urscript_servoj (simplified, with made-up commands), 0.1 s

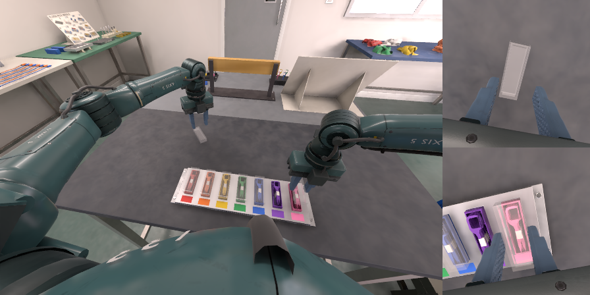R joints 105 41 -115 117 -86 71 70, 388 -149 65, -1 0 -100, 6 -100 0, 30. L joints 80 28 -77 59 -102 93 70, 599 222 69, 0 1 -100, 64 -77 0, 44. Torso joints 389. Base. Head 13 46. Camera 108 18 469, 68 16 -72, 22 -97 0
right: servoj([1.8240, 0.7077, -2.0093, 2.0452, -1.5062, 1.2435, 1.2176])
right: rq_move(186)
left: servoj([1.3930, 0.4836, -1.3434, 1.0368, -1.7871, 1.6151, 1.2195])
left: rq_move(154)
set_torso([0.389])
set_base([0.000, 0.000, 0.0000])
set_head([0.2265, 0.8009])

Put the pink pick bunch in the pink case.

right: servoj([1.8235, 0.7085, -2.0098, 2.0457, -1.5068, 1.2428, 1.2169])
right: rq_move(207)
left: servoj([1.3840, 0.4807, -1.3476, 0.9922, -1.7964, 1.5885, 1.1795])
